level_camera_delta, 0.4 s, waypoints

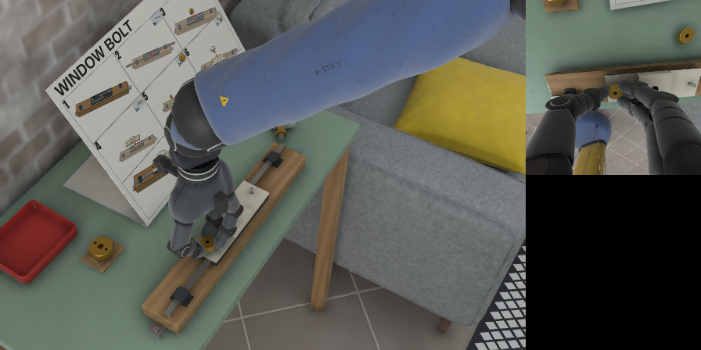R -91 923 620, -1 100 0, 64 1 77, 14, tips 0 -19 175, 15 17 178, -15 17 177. Base. Camera 992, 0 77 64, 100 0 0

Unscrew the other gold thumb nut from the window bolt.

R501501499500413500503t500498500i500502500m500502500 B500500500
